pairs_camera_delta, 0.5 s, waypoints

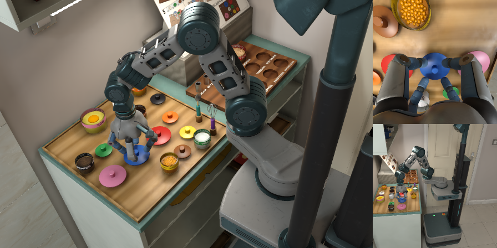R -163 80 1297, 8 70 71, -100 8 3, 51, tips 0 -35 156, 35 0 155, 0 35 155, -35 0 155. Base. Camera 1838, -7 -69 -72

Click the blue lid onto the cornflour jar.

position x=+0 y=+4 z=+4 rotation rx=+0.0 ry=-0.1 rz=+0.0 grip=+4 thumb thumb_x=+0 thumb_y=-2 thumb_z=+2 index index_x=+2 index_y=+0 index_z=+2 middle middle_x=+0 middle_y=+2 middle_z=+2 ring ring_x=-2 ring_y=+0 ring_z=+2 | base forward=+0 left=+0 turn_left=+0.0
